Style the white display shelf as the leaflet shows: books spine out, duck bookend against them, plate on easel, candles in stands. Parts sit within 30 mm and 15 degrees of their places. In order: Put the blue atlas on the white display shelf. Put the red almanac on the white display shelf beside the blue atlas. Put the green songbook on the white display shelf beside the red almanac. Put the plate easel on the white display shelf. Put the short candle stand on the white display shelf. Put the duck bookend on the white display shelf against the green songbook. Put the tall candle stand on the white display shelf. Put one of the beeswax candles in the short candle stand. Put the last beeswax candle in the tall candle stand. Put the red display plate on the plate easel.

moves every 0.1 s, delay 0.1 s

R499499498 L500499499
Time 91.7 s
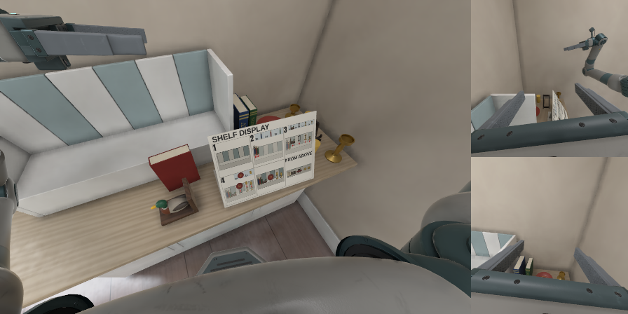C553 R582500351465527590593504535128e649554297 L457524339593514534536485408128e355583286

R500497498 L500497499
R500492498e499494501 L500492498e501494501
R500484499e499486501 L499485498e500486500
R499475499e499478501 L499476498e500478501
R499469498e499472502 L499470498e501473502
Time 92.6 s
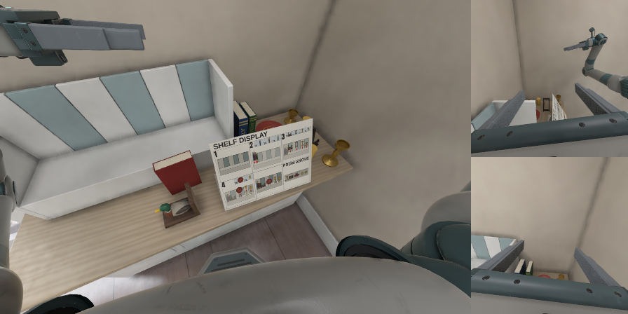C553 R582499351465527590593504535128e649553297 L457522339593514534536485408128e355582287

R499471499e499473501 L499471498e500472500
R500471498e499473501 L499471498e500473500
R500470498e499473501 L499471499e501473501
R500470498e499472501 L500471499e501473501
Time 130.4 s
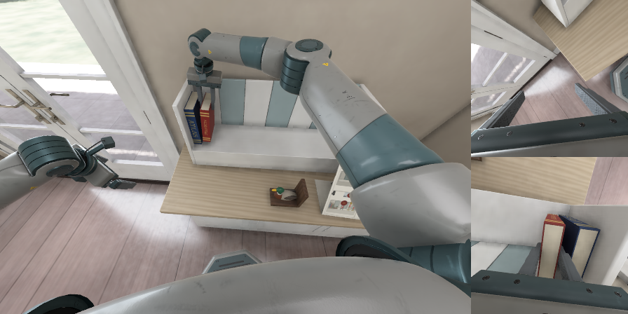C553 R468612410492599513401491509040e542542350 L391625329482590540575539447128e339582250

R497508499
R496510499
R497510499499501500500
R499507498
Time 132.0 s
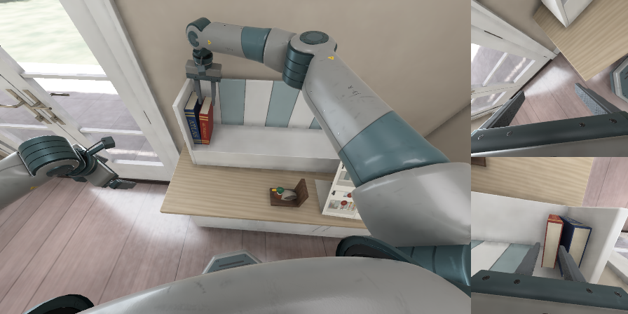C553 R469603409492599513401491510048e544537350 L391625329482590540575539447128e339582250

R559460500500508501500
R564465501499511501500
R566468502499514501500
R567471502499517502500
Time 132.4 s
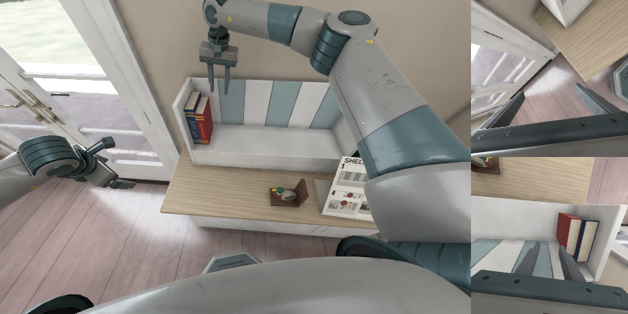C553 R486590409492599514402490518048e560529349 L391625329482590540575539447128e338582250

R569474502500520502500
R570477502500523503503e553488488
R572479501500526503500
R572482500500528503500
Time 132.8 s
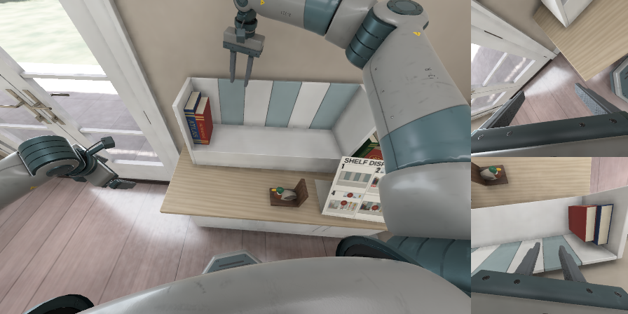C553 R507581410493599515408487538051e579525346 L391625329482590540575539447128e338582250

R573484499500530504500
R573487498500531504504
R574488498500531505500
R574490497500531505500
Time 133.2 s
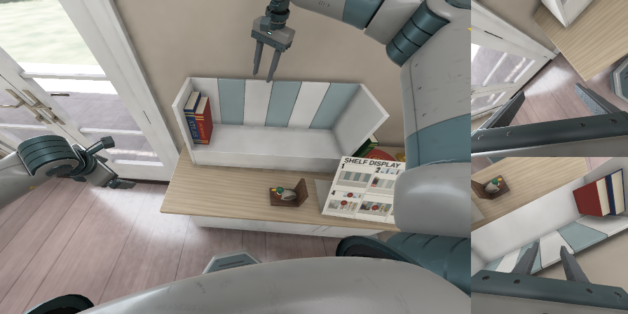C553 R530576409494598518426483565055e596523339 L390625329482590540575539447128e338582250

R575491497500531505500
R575492496501531505504e544501475
R574493496501531505500e542500473
R574494495501531505500
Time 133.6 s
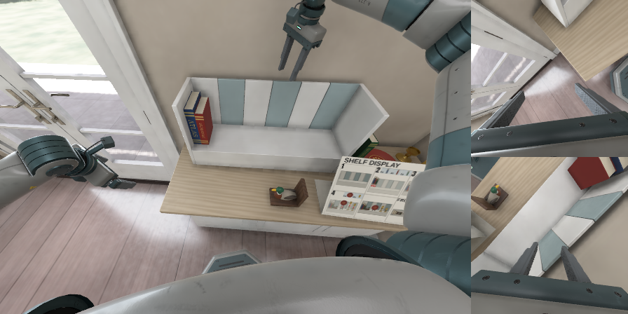C553 R554573409495598520454479586059e613523331 L390625329482590540575539447128e338582250

R574495495501531506500
R574495495501531506504
R574496495501531506500
R574497494501531506500
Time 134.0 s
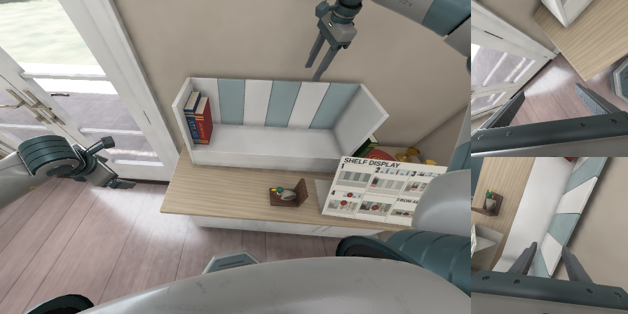C553 R578571407496597523488476596063e626525321 L390625329482590540575539447128e338582250

R574498494502531507500
R574498494502531507503
R574499494502531507500e524507474
R573500494502531507500
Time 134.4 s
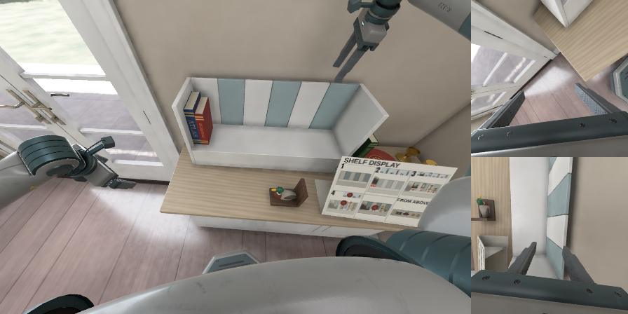C553 R602571405497596526524475594066e636528312 L390625329482590540575539447128e338582250

R573503493502531507500
R572507493502531507500
R572511492502530508500
R571515493502530508500
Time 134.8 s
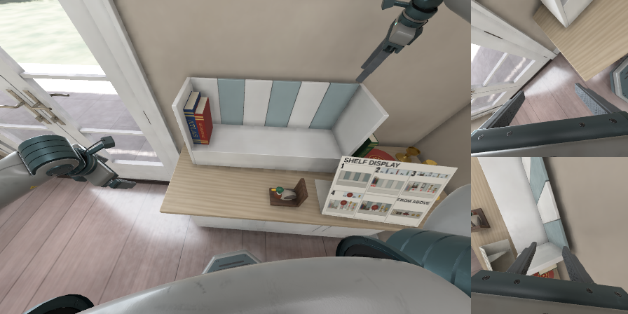C553 R626572403499596529557477579066e643531303 L390625329482590540575539447128e338582250

R570520492503530508500
R568525492503531508500
R564532492503531508500
R560538492503530508500
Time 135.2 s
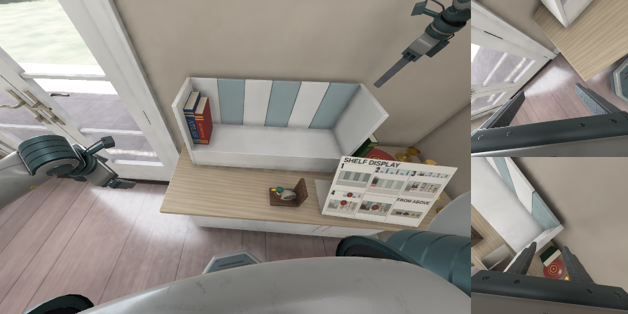C553 R648578401500595532582482555066e648536297 L390625330482590540575539447128e338582250

R554545492503529508500e509516487
R547550491503527508500e509516487
R540556491503525508500e507515488
R533560491503522507500
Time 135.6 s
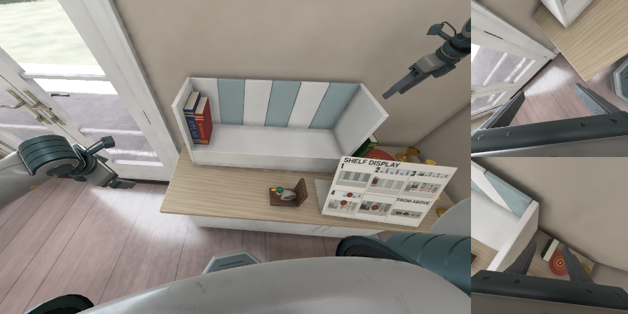C553 R667592398502594534596490525066e651541292 L390625330482590540575539447128e338582250

R527564492503519506500
R519566493502516505500
R513568493502513504500
R507568493502511503500
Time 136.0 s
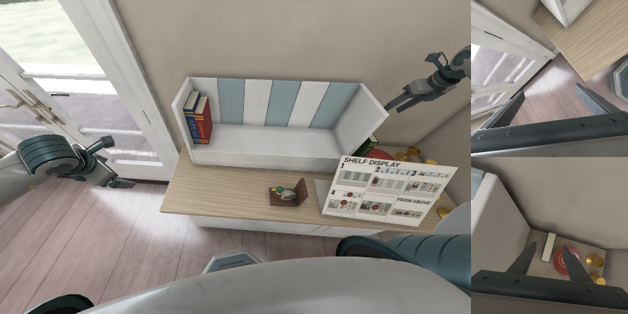C553 R676613396502593536600497502066e653546289 L390624330482590540575539447128e337582251

R503561493502508502500
R500553494501505502500
R498540495
R498529496
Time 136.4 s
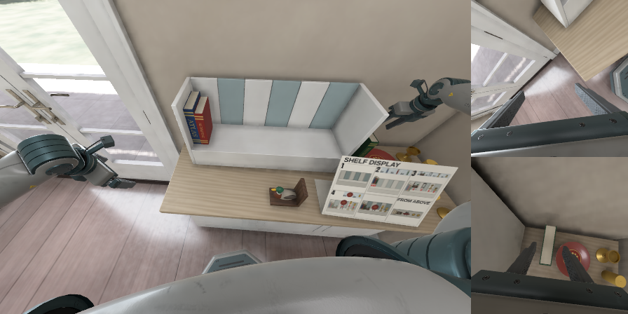C553 R678634394503593537600500491066e653552289 L390624330482590540575539447128e337582251

R498517497
hold
hold
hold
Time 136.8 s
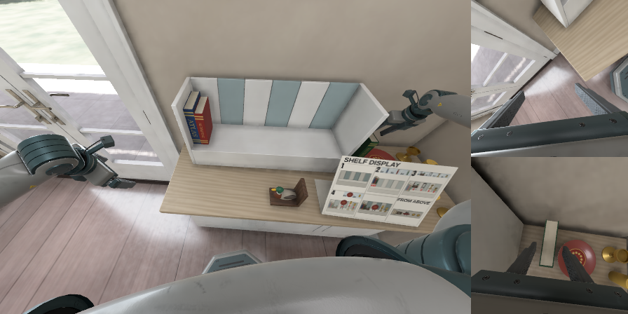C553 R678642394503593537600501490066e652555290 L390624330482590540575539447128e337582250

hold
hold
hold
R497498499
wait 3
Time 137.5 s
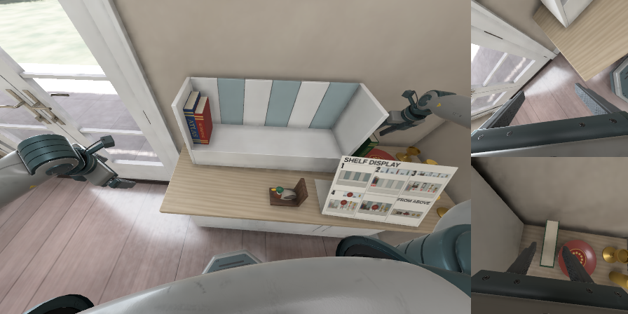C553 R678642394503593537600501490066e652555290 L390624330482590540575539447128e337582251

R499501501
R499505503500501499500
R500514508
R500521510
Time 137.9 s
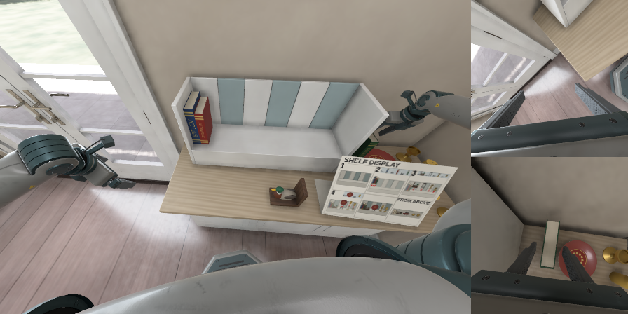C553 R677643395503593537600501490066e652555291 L390624330482590540575539447128e337582251

R501526512
R500525511
R500520508
R500514505
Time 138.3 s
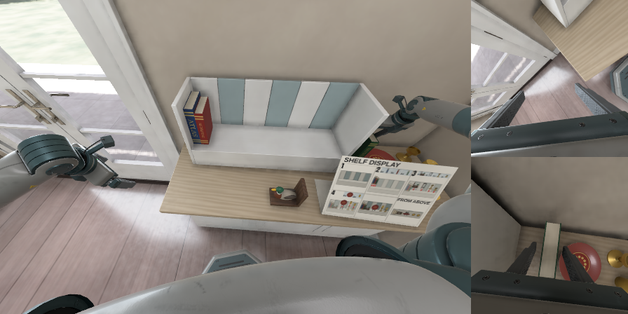C553 R678651398504593537599500490066e648559297 L390624330482590540575539447128e338582250

hold
R500503500
hold
R499499499501500500460
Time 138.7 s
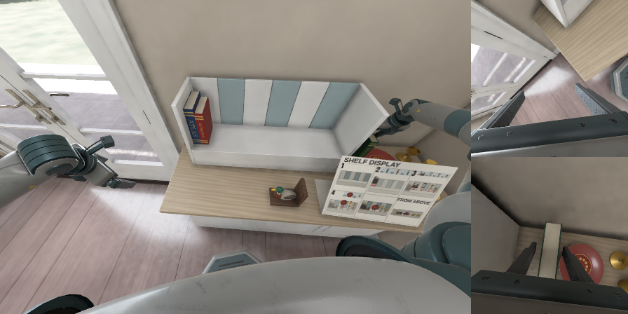C553 R678655399504593537599500490066e646561300 L390624330482590540575539447128e338582250

R499498499501500500460
R499498499500500500460
R499498499500500499490
R499497499500500499490
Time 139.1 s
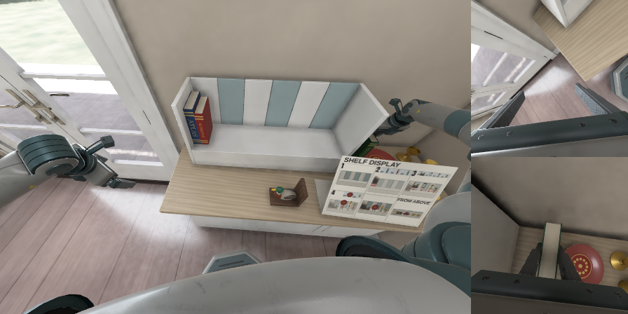C553 R678655399504593537599500490038e646561300 L390624330482590540575539447128e337582250

R499492499500500500490
R500485499500500500500
R499470499e504486496
R498455498e507478492
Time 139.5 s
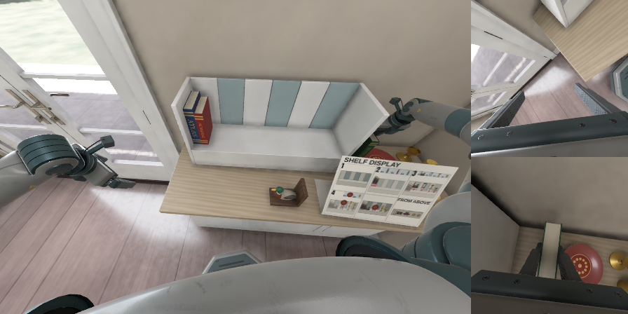C553 R678653399504593537599500490038e646561299 L390624329482590540575539447128e337582250

R497439496
R496431494
R495426492
R494425492
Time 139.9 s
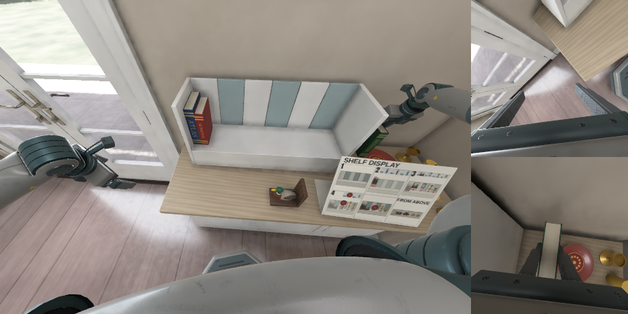C553 R677636399504593536599499490038e649554295 L390625329482590540575539447128e337582250

R493424491
R493423491
R492423490
R492423490
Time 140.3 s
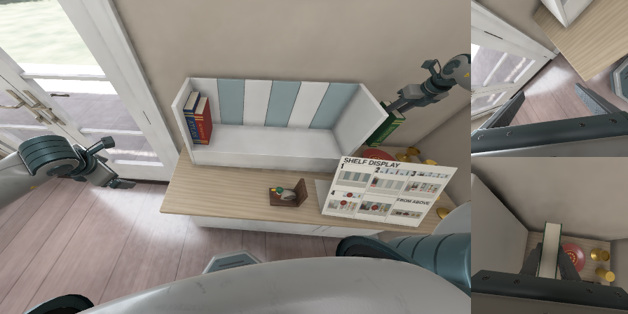C553 R676613396504593536599499490038e653547289 L390625329482590540575539447128e337582250

R492424489
R491424490
R489424490e497480501
R485424491e495478505
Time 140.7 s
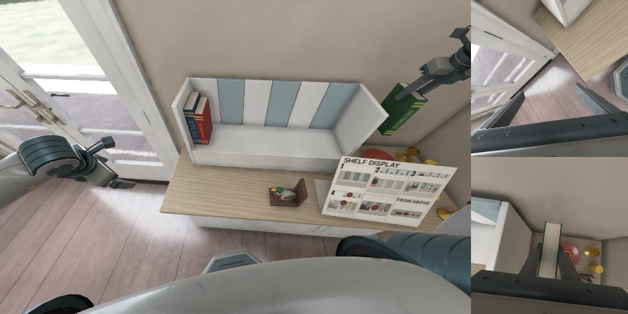C553 R674589393504593536599499490038e654543286 L390625329482590540575539447128e337582250

R479425492e494477505
R474427492
R466430494
R460434495
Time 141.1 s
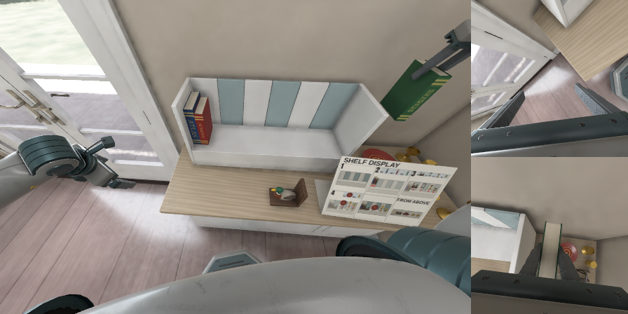C553 R668567391504593537599500490038e652536287 L390625330482590540575539447128e337583250

R452440497
R445445499
R439453501
R434459503e484478516
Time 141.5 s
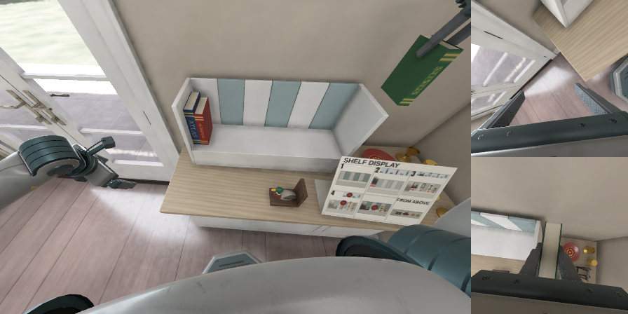C553 R653549391504593537599500489038e649529291 L390625329482590540575539447128e337583250

R430466504501499501500e483478518
R428472505e482479519
R427478505e481482520
R427484506500500501500e479483522
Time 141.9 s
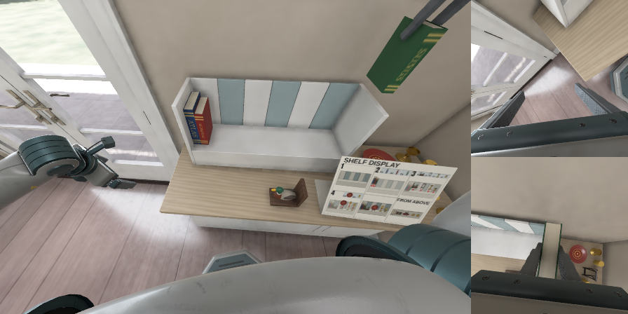C553 R632538393503593537599500490038e645522296 L390625329482590540575539447128e338583250

R426491506
R426496507500500502500
R426502507
R427506506
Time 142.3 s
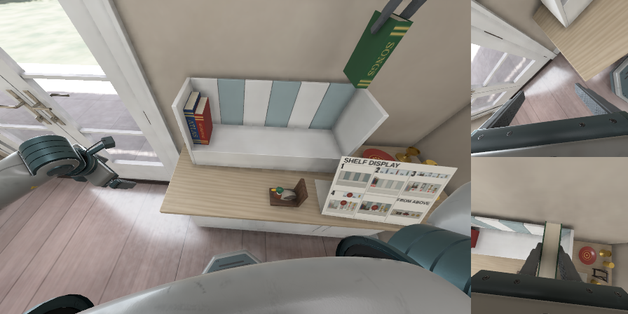C553 R608536396503593537599502490038e639517304 L390625329482590540575539447128e338582250

R428512505500499501500
R429516505500500502500e475495525
R430521505e475496524
R431524505e473497525
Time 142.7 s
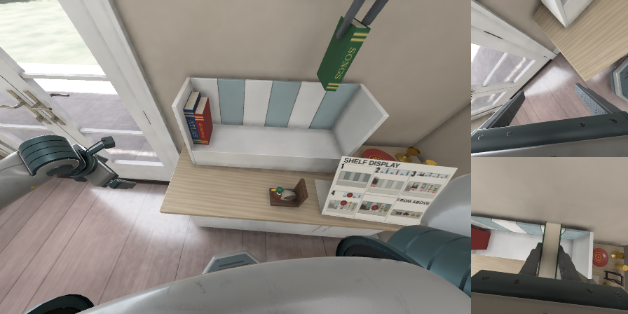C553 R585541399501593538599503490038e632516312 L390625329482590540575539447128e338582250

R433527504500499501500e472500526
R434529504500499501500e470503527
R435531504e469504527
R436533504501500502500e467506528
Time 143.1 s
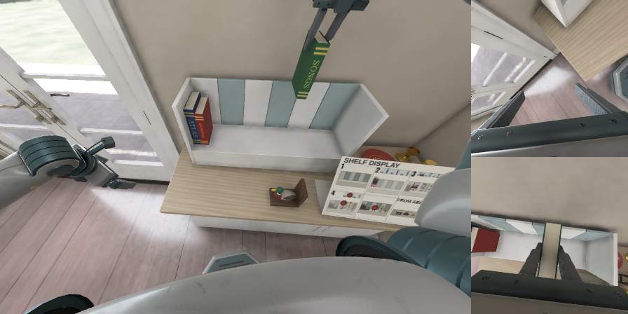C553 R563551402500593538599504490038e623515320 L390625329482590540575539447128e338582250

R437534503e466507527
R439536503500500502500e465509527
R440538502e462510527
R441539503e461513527
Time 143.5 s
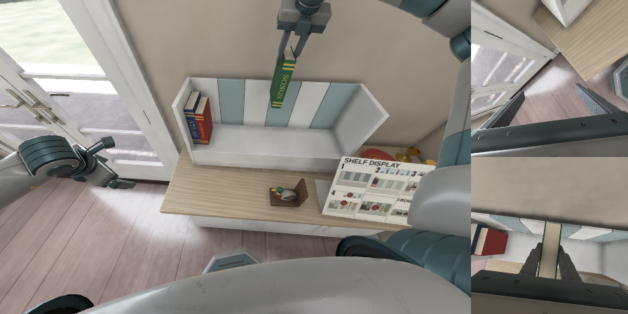C553 R543563404498592538599506490038e613517328 L390625329482590540575539447128e338582250

R441540503500500501500e459514526
R441540503e458516525
R442541502500500502500e456517524
R443542502e456519522
